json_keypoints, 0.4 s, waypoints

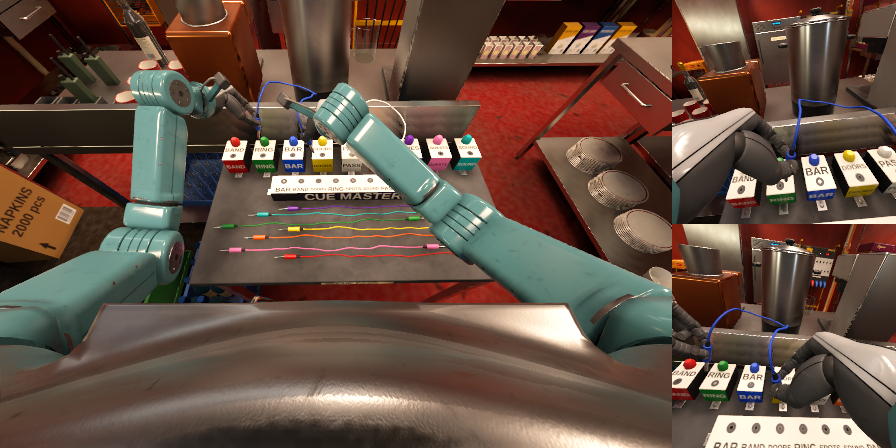R 552 71 223, 18 52 -83, 94 -33 0, 1, tips 15 36 123, 16 60 125, 7 45 63. L 607 209 224, 17 -53 -83, -96 -30 0, 2, tips 15 -36 123, 16 -61 125, 7 -44 65. Base. Head 0 62. Camera 93 0 612, 47 0 -88, 0 -100 0
{"right": {"points": [529.6, 7.8, 322.7, 541.7, 74.1, 222.9, 561.5, 67.2, 222.8], "thumb": [14.7, 36.3, 123.5], "index": [16.5, 59.7, 124.7], "middle": [6.9, 44.8, 63.0]}, "left": {"points": [587.1, 273.2, 323.3, 596.5, 206.2, 223.6, 617.6, 212.7, 223.6], "thumb": [15.3, -35.7, 123.2], "index": [15.5, -61.0, 124.7], "middle": [6.9, -44.5, 65.3]}, "base": [0.0, 0.0, 0.000], "head": [-0.001, 1.084]}

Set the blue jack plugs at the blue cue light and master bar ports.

{"right": {"points": [518.1, 50.4, 259.8, 535.6, 129.5, 170.6, 554.6, 122.8, 170.8], "thumb": [15.7, 44.9, 120.4], "index": [16.9, 51.4, 121.9], "middle": [6.9, 44.8, 63.5]}, "left": {"points": [603.0, 258.2, 269.3, 615.7, 178.1, 180.2, 634.9, 183.5, 180.3], "thumb": [15.4, -38.6, 122.4], "index": [15.5, -57.7, 123.8], "middle": [6.8, -44.7, 64.8]}, "base": [-0.2, -0.3, 0.000], "head": [-0.001, 1.081]}
